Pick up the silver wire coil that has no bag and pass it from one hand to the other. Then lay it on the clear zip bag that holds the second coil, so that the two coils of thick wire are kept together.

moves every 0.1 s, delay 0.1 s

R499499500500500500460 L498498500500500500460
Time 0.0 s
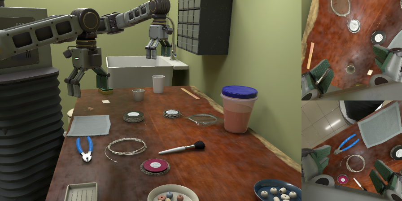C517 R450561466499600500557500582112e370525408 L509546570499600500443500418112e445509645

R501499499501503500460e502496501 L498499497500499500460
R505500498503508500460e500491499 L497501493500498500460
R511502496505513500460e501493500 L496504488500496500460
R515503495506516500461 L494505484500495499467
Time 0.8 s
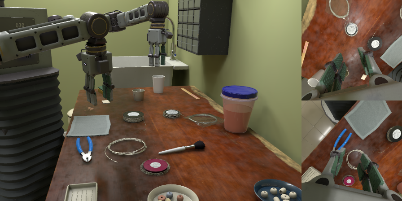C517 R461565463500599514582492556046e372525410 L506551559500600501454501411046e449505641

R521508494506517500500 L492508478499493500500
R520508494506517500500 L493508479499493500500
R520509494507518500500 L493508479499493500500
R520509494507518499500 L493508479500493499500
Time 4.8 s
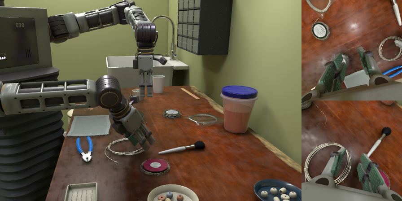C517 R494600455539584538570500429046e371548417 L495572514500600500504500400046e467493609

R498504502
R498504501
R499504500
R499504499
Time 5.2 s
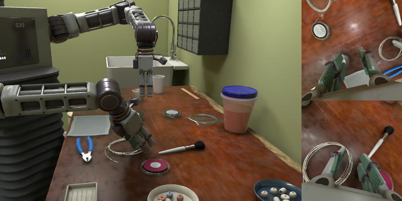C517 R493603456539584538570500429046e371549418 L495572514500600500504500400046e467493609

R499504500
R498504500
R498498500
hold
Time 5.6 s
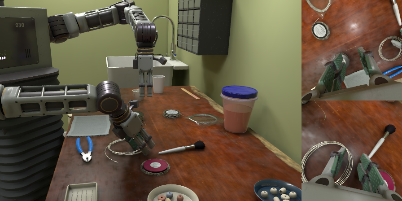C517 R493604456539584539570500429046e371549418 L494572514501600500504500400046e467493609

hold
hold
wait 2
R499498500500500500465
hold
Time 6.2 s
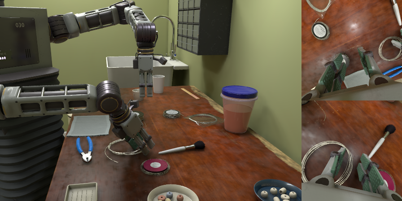C517 R493604456539584538570500429046e371549418 L495572514500600500504500400046e467493609

hold
hold
hold
hold
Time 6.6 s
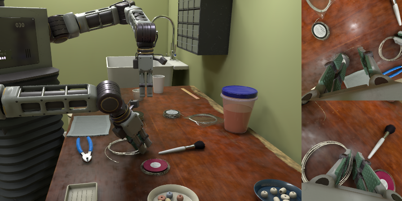C517 R493604456539584538570500429016e371549418 L495572514500600500504500400046e467493609

hold
R498499500500500500494
hold
hold
hold
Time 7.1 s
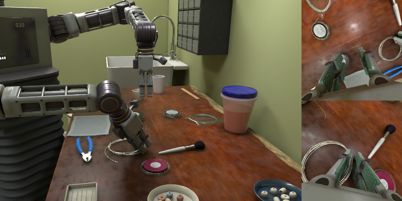C517 R493604456539584539570500429016e371549418 L495572514500600500504500400046e467493609

hold
R499491500 L497500493
R499483501 L495501485
R501473502500504499500 L492503476
R502469505500508500500 L491503470
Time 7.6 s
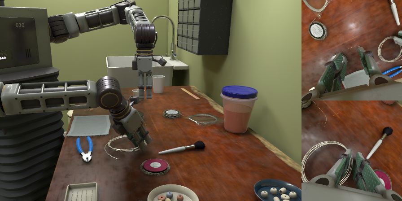C517 R494598456540584537568500427016e371547417 L493573508500600500504500400046e468493604

R506466509500511500500 L490505466
R509468513500513500500 L490505465e506497463
R510474515500514500500 L490505468499500500500e504497466
R509481513500514500500 L492503472
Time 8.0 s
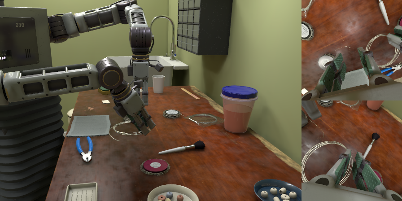C517 R498586461546584529554500416016e374542417 L490576494500600500504500400046e471491590

R505487508500512499500 L494503480
R502492503500510499500 L495501486
hold
L498498498
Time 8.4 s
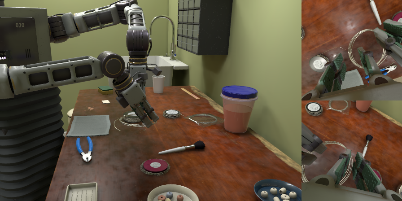C517 R500583463550584523542499409016e375540417 L488577488500600500504500400046e471492584

R498498500500500500500
hold
hold
L498503502
L497508503500499499500
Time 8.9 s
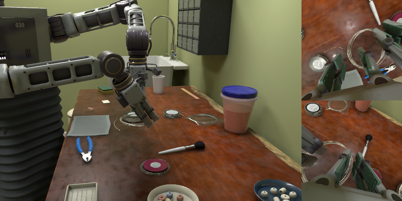C517 R499583463550584522542499409016e375540417 L488578488500600500504500400046e471492585

L497515503
R499498500 L498517502500499499500
L499516501
L499511500499499499500
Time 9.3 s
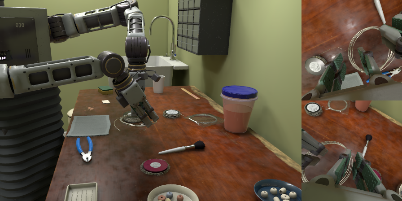C517 R500583463550584522542499409016e375540417 L488585489501600500505500400046e472495584

L499505500
L499501500500500499500
hold
L498498500500500500465
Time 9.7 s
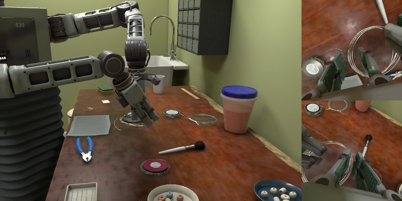C517 R500583463550584522542499409016e375540417 L488587489502600499506499400046e472496584

hold
hold
hold
hold
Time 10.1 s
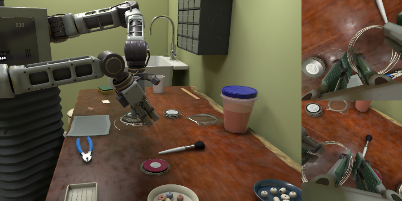C517 R500583463550583523542499409016e375540418 L487587489502600499505499400016e472496584

hold
L500498500500498500494
hold
hold
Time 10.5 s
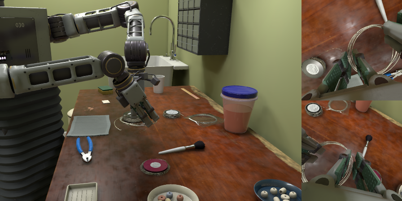C517 R500583463550583523542499409016e375540418 L487587489502600499504499400015e472496584

L501498501500498499500
hold
hold
hold
R498498500500500500500 L500498500
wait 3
R498498500500500500523
hold
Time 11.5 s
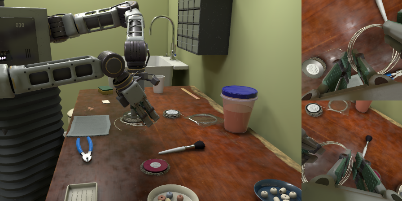C517 R500583463550583523543499410017e375540418 L487587489502600499504499400015e472496584

hold
hold
hold
hold
R498495499500501500500
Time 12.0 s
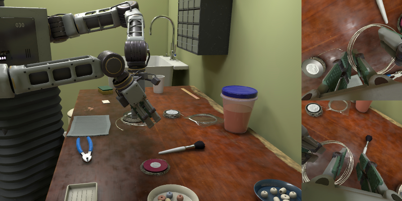C517 R500583463550583523542499409039e375540417 L488587489502600499506499400015e472496584

R498485499500501501500
R496477496 L501498502500499500500
R491474490 L506498508500496500500
R485478481 L513498515500492500500
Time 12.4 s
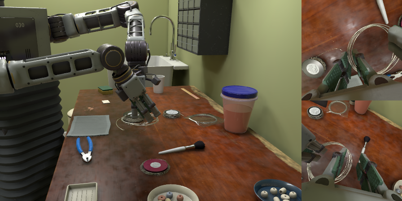C517 R498575461550584522542499409039e375537415 L489587490502600500508499400015e472496586

R480482474 L521498521500489500500
R478486470 L527498525500488500500
R479491471 L530499529500488500500e499504516
R482494476 L532499530500489500500e498502516
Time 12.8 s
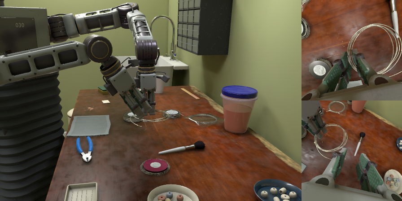C517 R490570450550584522542499409039e366536407 L500587501502600500525499403015e472497594

R486497483 L534498531500488500500e498503515
R491497489 L534498530500488500500e499506512
L534499530500488500500e499505510
L533500530500488500500e499505508
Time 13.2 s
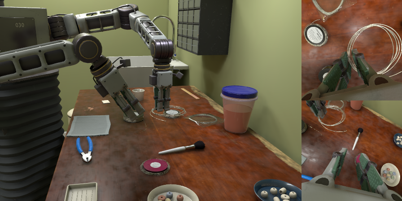C517 R487569444550584522542500409039e362536404 L515587513501600500541499409015e471499601

L533501530500488500500e499504506
L533502528500488500500
L533502528500489499500
L532504528500489499500
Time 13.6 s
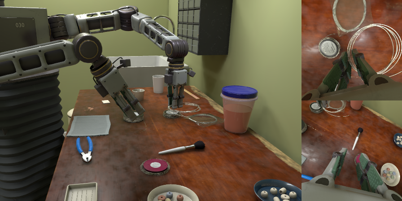C517 R487569444550584522542500409039e362536404 L529589526500600500556500417015e470501604

L532505527500488499500
L531508525500488500500
L529512523500488500500e504508487
L524515520500488499500
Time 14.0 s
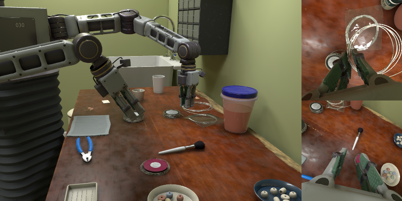C517 R487569445550584522542500409039e362536404 L543593537500600500570500428015e471505603

R498498499 L516516513500488499500
L508515507500489500500
R498498500 L502512501500491500500
L499507499500494499500
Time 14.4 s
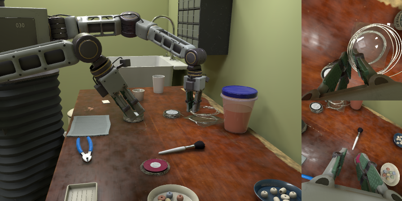C517 R487569444550584522542500409039e362536404 L548600541500600500580500440015e472508600

L498502499500497499500
hold
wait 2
L498499500
L497501499
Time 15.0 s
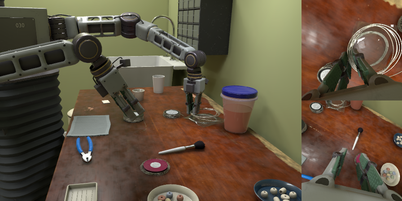C517 R487569444550584522542500409039e362536404 L548602541500600500582500443015e472509600

L497503499
L497503499
L497503500e502509496
L498503500e501510497
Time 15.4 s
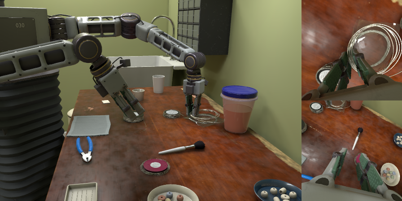C517 R487569444550584522542500409039e362536404 L547604540500600500582500442015e472510599

L498503501
L499503500
L498504500
L498498500
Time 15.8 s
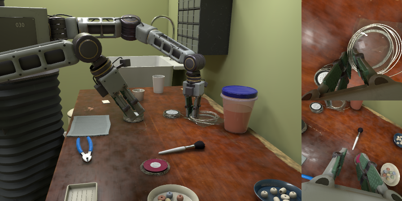C517 R487569444550584522542500409039e362536404 L547605540501600500582499443015e472512600

hold
L499498500
hold
hold
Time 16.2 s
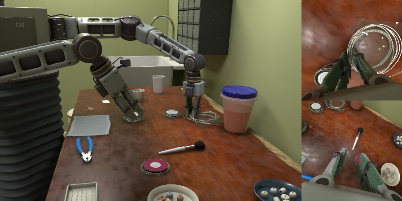C517 R487569444550584522542500409039e362536404 L547605540500600500582500443015e472512600

hold
L499497500
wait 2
L498497499
hold
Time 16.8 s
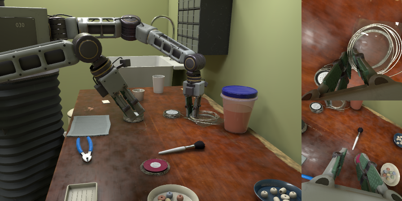C517 R487569444550584522542500409039e362536404 L547605540500600500582500443015e472512600

L498497500
L498497500500500500523
hold
L499498500
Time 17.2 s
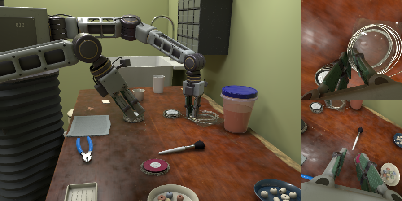C517 R487569444550584522542500409039e362536404 L547605540500600500582500442025e472511600

hold
L499497500
L498489500
L497480500
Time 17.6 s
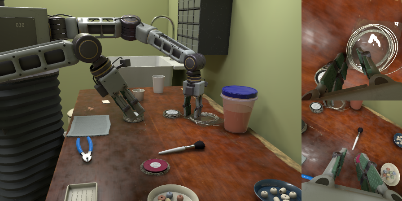C517 R487569444550584522542500409039e362536404 L547604540500600500582500442038e472511600

L493469501
L488462502
L481460504e494484517
L474463504e492484520
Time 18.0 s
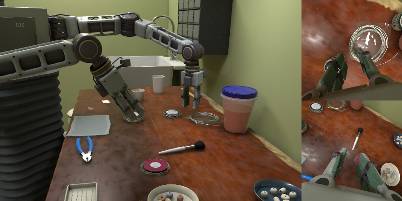C517 R487569444550584522542500409039e362536404 L543590541501600500582499442038e469505607

L471470505
L471479505
L476487504
L483492503
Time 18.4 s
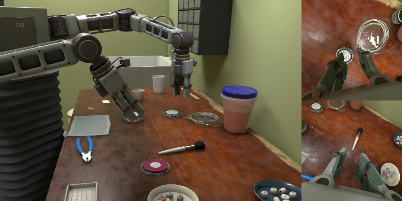C517 R487569444550584522542500409039e362536404 L532580543501600500582499442038e465502618

L490496501
hold
hold
L499498500
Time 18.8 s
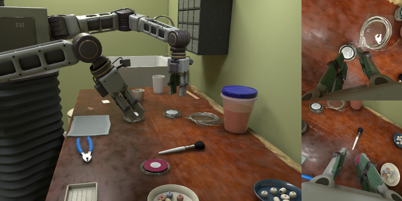C517 R487569444550584522542500409039e362536404 L530580543500600500582500442038e464502619

hold
hold
hold
hold
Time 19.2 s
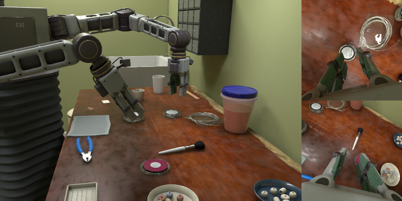C517 R487569444550584522542500409039e362536404 L530580543500600500582500442038e464502619

hold
hold
hold
hold
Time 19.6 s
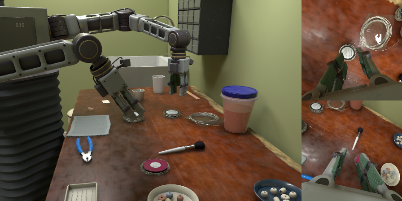C517 R487569444550584522542500409039e362536404 L530580543500600500582500442038e464502619

done
